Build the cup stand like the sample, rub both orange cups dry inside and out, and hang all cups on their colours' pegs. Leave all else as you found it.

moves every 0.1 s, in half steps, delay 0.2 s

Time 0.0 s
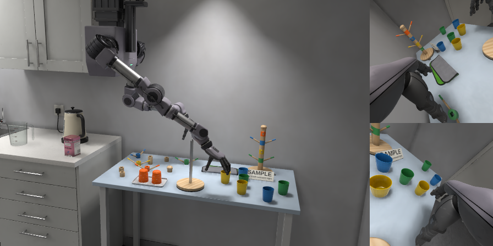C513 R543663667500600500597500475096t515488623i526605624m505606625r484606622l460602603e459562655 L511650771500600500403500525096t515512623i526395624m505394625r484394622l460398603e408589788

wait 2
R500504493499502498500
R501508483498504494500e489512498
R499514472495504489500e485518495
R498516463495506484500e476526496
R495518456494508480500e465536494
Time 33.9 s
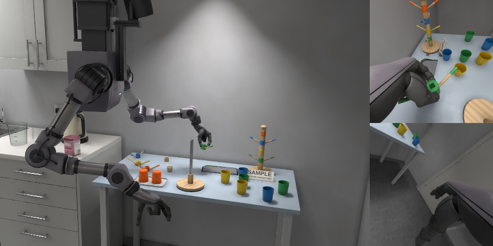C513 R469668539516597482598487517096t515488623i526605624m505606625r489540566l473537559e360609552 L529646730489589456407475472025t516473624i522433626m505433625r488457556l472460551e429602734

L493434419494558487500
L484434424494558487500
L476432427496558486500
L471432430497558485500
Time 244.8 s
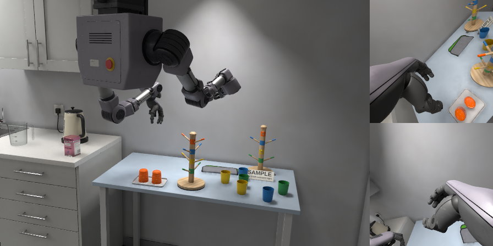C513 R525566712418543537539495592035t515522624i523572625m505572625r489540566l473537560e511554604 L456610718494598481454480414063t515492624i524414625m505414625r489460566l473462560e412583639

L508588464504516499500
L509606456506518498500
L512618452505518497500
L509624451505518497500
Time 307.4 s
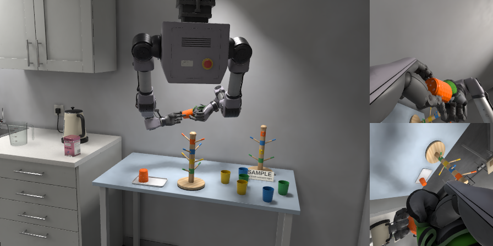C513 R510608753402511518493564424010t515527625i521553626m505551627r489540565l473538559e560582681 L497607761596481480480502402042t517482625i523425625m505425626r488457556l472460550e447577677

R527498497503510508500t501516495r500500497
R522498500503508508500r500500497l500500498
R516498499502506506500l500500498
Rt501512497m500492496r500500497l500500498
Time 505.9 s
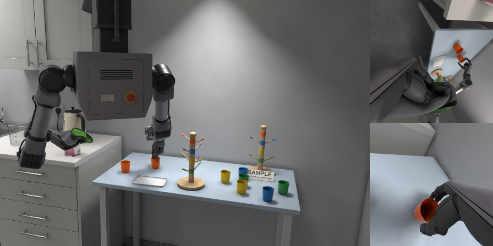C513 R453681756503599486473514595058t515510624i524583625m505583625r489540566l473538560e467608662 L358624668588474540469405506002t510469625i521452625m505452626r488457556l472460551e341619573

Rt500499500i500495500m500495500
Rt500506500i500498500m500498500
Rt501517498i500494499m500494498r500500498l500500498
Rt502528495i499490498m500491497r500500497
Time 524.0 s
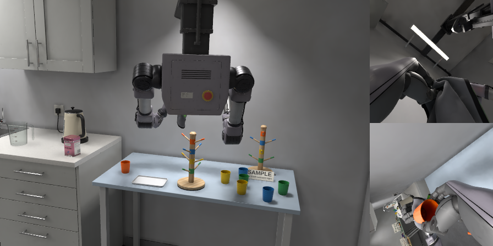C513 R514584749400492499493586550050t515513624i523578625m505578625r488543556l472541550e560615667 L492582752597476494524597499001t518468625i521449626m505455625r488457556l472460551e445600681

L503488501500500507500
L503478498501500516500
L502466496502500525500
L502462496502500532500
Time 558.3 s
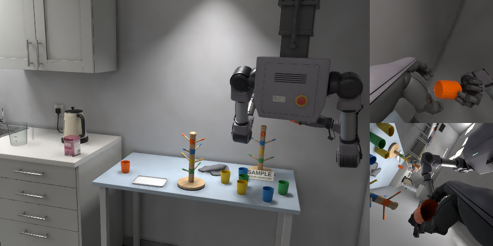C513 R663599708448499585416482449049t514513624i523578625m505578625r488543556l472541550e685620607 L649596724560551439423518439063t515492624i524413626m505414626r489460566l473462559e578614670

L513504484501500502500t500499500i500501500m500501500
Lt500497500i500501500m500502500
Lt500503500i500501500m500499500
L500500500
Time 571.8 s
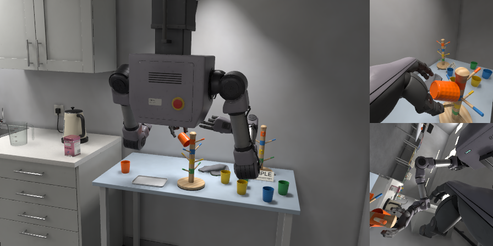C513 R525603664439511578424464446069t515505624i524589625m505589625r489540566l473538559e558622564 L490622708545585473431515429074t515498624i525409626m505408626r489460566l473462559e436612630

R469524489444500524500 L439518523501486509500
R475522490445500526500 L433530525500484512500
R477522491446500528500 L428538525500484512500
R480522491448500529500 L428540525503484512500
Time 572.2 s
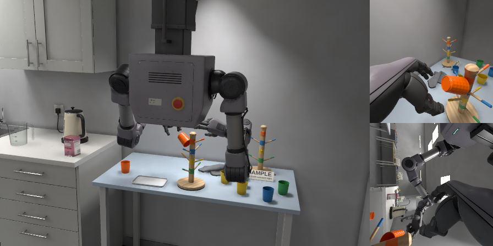C513 R518609661435529571433433467069t515505624i524589625m505589625r489540566l473538559e548623560 L478624713543587477436512424074t515498624i525409626m505408626r489460566l473462559e427611631

R486522493449500528500 L428540525503484512500
R490522492448500529500 L428542525504484514500
R495520492449500528500 L430542524504484514500
R497520492450500530500 L430542524504484514500
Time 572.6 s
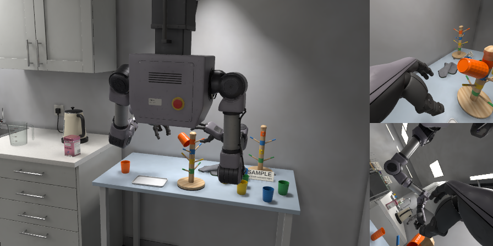C513 R514614659428540557449414496069t515505624i524589625m505589625r489540566l473538559e543624557 L463632719538591483444507417074t515498624i525409626m505408626r489460566l473462559e418611630

R501518490450500533500 L429544522504486514500
R503516491450500533500 L427544524504486514500
R508516490450498533500 L429544522504486514500
R511514491451498534500 L429542522505488516500
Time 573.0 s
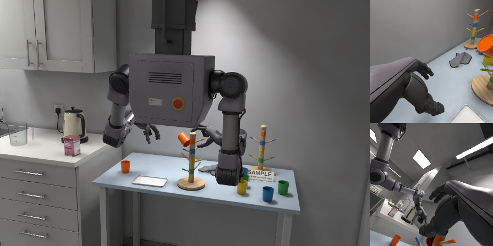C513 R514618656419541542469409529069t515505624i524589625m505589625r489540566l473538559e542624553 L448641724530595489452505412074t515498624i525409626m505408626r489460566l473462559e412610629

R515510490452500533500 L432542520505488516500
R518508488452500533500 L430544517505488516500
R522504486454500535500 L430546514504490517500
R523500485453500538500 L430546514505490518500
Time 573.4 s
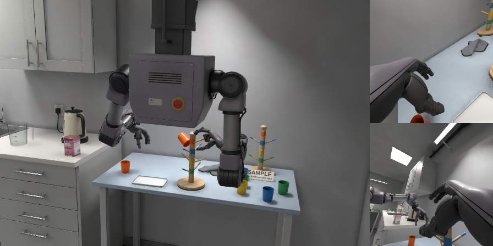C513 R516620653409531526492423563069t515505624i524589625m505589625r489540566l473538559e545623549 L431652729520598495461503408074t515498624i525409626m505408626r489460566l473462559e408608629

R525496484454500539500 L430546514505490518500
R527490483456500538500 L433548510504492517500
R529484481456500538500 L441542508503494515500
R527478480459498539500 L451534506504494514500
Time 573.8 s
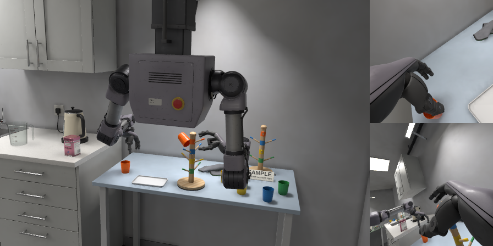C513 R521619650403515519508445583069t515505624i524589625m505589625r489540566l473538559e549622542 L418660731509600498467501406074t515498624i525409626m505408626r489460566l473462559e407607630

R523480480464498536500 L466524503502496511500
R518480484470498531500 L479516501502498506500
R512484490481500522500 L489506502
R507488493487500513500 L496504501
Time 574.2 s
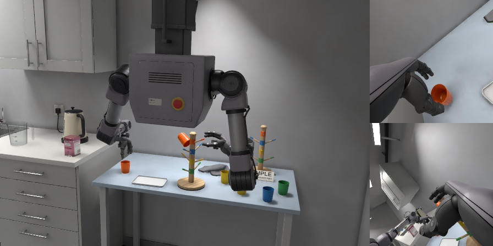C513 R526614646402494517518474595069t515505624i524589625m505589625r489540566l473538559e554620535 L408667732501600499470500405074t515498624i525409626m505408626r489460566l473462559e407607631

R504494495494500506500 L500502500
hold
hold
hold
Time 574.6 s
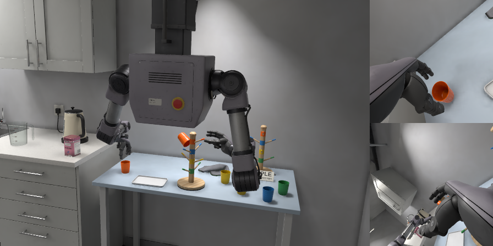C513 R527612645402487518520483597069t515505624i524589625m505589625r489540566l473538559e555620533 L407667733501600500470500405074t515498624i525409626m505408626r489460566l473462559e407607631

hold
hold
hold
L502500499
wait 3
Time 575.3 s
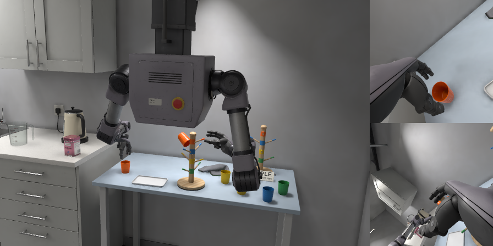C513 R527612645402487517520483597069t515505624i524589625m505589625r489540566l473538559e555620533 L407667733501600500470500405074t515498624i525409626m505408626r489460566l473462559e407607630

L502518503t500497500i500501500m500502500
L504538507t500498500i500499500m500501500
L507550507t500493500i500502500m500503499r500500499l500500499
L504548507t499499500i500501500m500501500r500501500l500500501
L502538503t499498500i500499500r500500501l500500501
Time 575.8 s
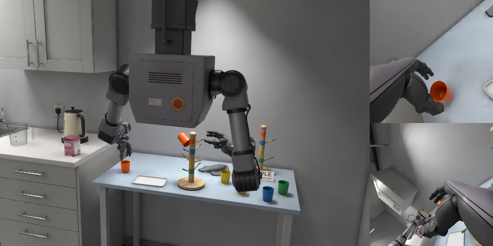C513 R527612645402487518520483597069t515505624i524589625m505589625r489540566l473538559e555620533 L408672733501600500470500405072t516496624i525409626m505410626r489460566l473462559e410606633

L498524501t500502500i500502500m500501500r500500501l500500501
Lt500501500
L500504500
hold
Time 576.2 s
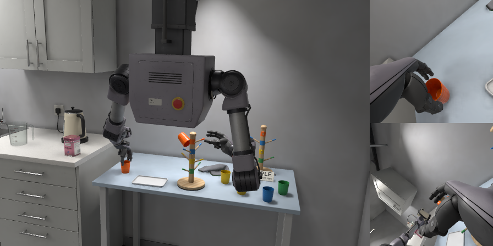C513 R527612645402487518520483597069t515505624i524589625m505589625r489540566l473538559e555620533 L408679734501600500470500405068t515494624i524410626m505411625r489460567l473462560e413605636

hold
L500500500t500498500i500501500m500502500
L500502500t500495500i500504500m500505500
L500504500
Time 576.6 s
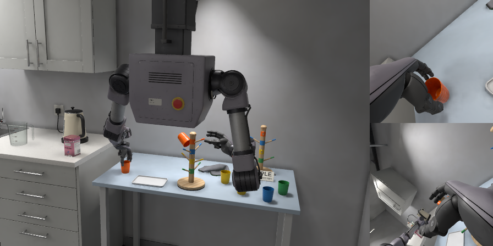C513 R527612645402487517520483597069t515505624i524589625m505589625r489540566l473538559e555620533 L408680734501600500470500405067t515494624i524412626m505412625r489460567l473462560e413605636

L500504500t500495500i500504500m500505500
Lt500495500i500504500m500505500
Li500504500m500505500
Lt500496500i500505500m500505500
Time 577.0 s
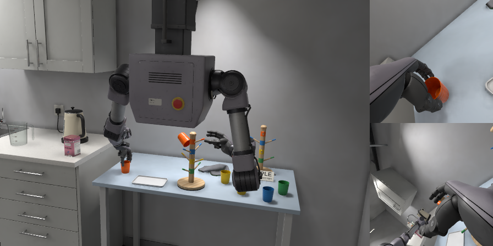C513 R527612645402487517520483597069t515505624i524589625m505589625r489540566l473538559e555620533 L408680734501600500470500405056t515488624i524416626m505418625r489460567l473462560e413605637

Lt500501500i500505500m500499500
Li500505500m500499500
Li500501500m500501500
Lt500494500i500501500m500503500r500500499l500500499
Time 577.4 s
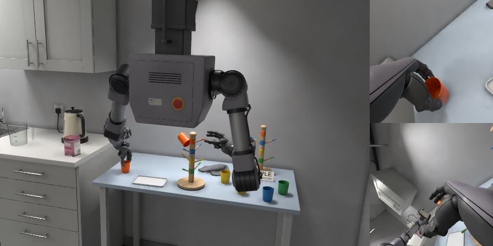C513 R527612645402487517520483597069t515505624i524589625m505589625r489540566l473538559e555620533 L408680734501600500470500405054t515489624i523422626m505418625r489460567l473462560e413605637

Lt501488499i500503499m500505499r500500497l500500497
Lt501486499i500505499m500506499
Lr500500497
Li500506500m500507499r500500497l500500498
R498498501i500501500 L500496500r500500497l500500498
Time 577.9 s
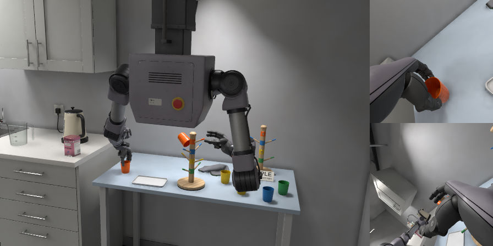C513 R527612645402487517520483597069t515505624i524589625m505589625r489540566l473538559e555620533 L408680734501600500470500405051t515487624i523421625m505420625r489460564l473462557e413605637

R494494502 L502472499500498500500r500500497l500500498
R488490503 L503444498501498497500r500500497l500500498
R485488503 L511420488502496489500
R485488503 L521410481503494479500r500499497l500499498
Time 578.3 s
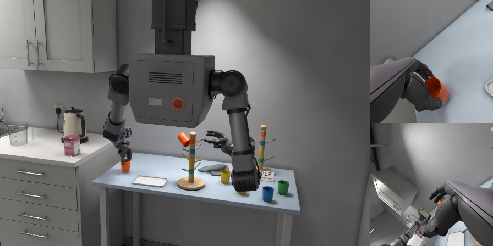C513 R526611645402487517519483597069t515505624i524589625m505589625r489540566l473538559e554620533 L409675734501600500471501404051t515487624i523422626m505420625r489460560l473462555e411606634

R488492500 L541412468501492466500
R491494501 L558416460500492457500
L572422449497492452500r500499499l500499498
R497498499 L579430442492494448500
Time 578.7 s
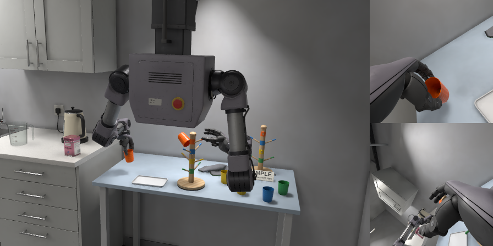C513 R524609645402487517519483597069t515505624i524589625m505589625r489540566l473538559e550621534 L417656728522598503477508403051t515487624i523422626m505420625r488459557l473461553e400608622

L586438437490498447500
L586442437486500449500r500499499l500499499
L588448433483502452500
L590452429480504451500
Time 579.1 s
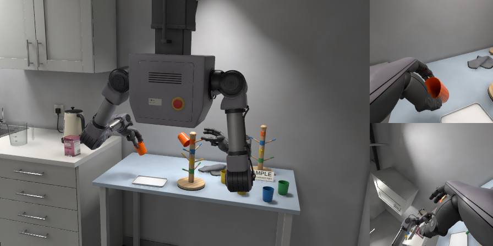C513 R523609645402487517519483597069t515505624i524589625m505589625r489540566l473538559e549621534 L435642716553584498483509402051t515487624i523422626m505420625r488458556l472460551e391608612

L586458427477504450500
L584460424476504451500
L585464421474506453500
L585468418471506452500
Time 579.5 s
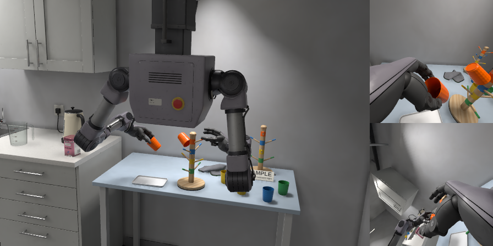C513 R523609645402487517519483597069t515505624i524589625m505589625r489540566l473538559e549621534 L455632700578561486482500402051t515487624i523422626m505420625r488457556l472460551e388608604

L586470416470506450500
L583474415468504451500
L584476409468504451500
L584476409471504452500
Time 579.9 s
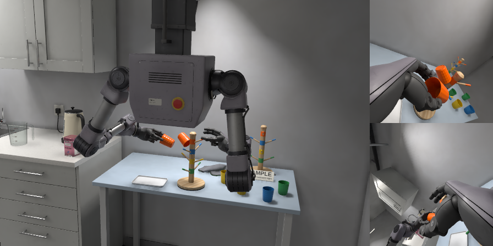C513 R523609645402487517519483597069t515505624i524589625m505589625r489540566l473538559e549621534 L473625682593527474476487404051t515487624i523422626m505420625r488457556l472460551e392613594

L585476407470502450500
L581476409471498452500
L572478417474496457500
L562478431480496463500
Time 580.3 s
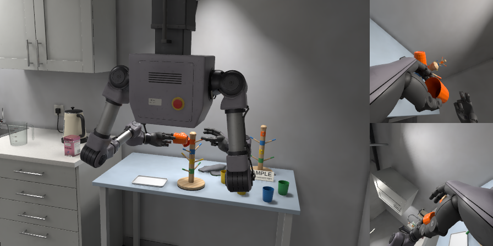C513 R523609645402487517519483597069t515505624i524589625m505589625r489540566l473538559e549621534 L490618663595489471469477408051t515487624i523422626m505420625r488457556l472460551e408619576

L545484452487496473500
L526488471492498484500
L512494485495500492500
L506498494498500497500
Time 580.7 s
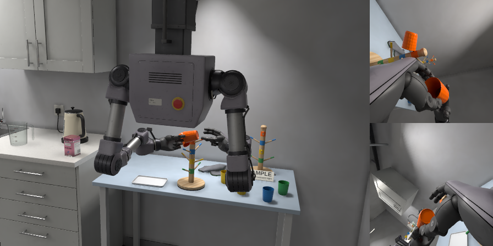C513 R523609645402487517519483597069t515505624i524589625m505589625r489540566l473538559e549621534 L500613652591467476467473409051t515487624i523422626m505420625r488457556l472460551e423619562

hold
hold
hold
R488500503499500503500t500502500i500498500m500498500
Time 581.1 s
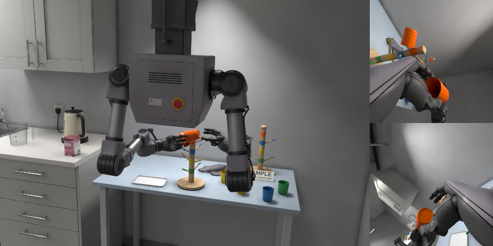C513 R523609645402487517520483597069t515505624i524589625m505589625r489540566l473538559e549621534 L501613651591466477467473410051t515487624i523422626m505420625r488457556l472460551e425619561

R473502506t500505500i500495500m500496500
R462504508t501507500i500497500m500497500
R462504508t500501500i500499500m500499500
R473502506t500501500i500499500m500499500
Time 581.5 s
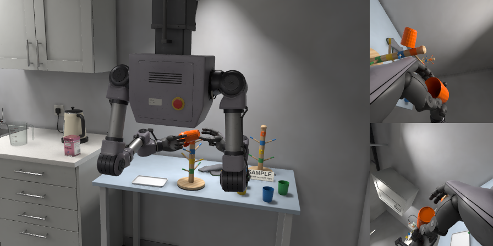C513 R519609646403486518520484597062t515509624i524586625m505586625r489540566l473538559e541621535 L500613651591466477467473410051t515487624i523422626m505420625r488457556l472460551e425619561

R483502504i500498500
R493500500
Ri500499500m500499500
R500500500
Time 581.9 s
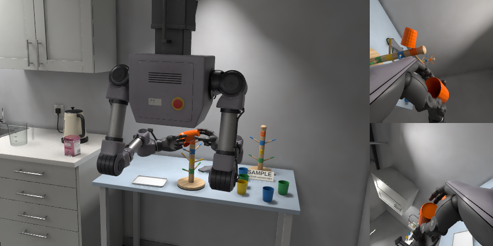C513 R515609647403486518520484597060t515509624i524584625m505585625r489540566l473538559e534622537 L500613651591466477467473410051t515487624i523422626m505420625r488457556l472460551e425619561

hold
Rt500502500i500498500m500498500
R498500501t500505500i500495500m500495500
R497500502m500495500
R496500501t500505500i500495500m500495500
R496500501t500504500i500495500m500495500
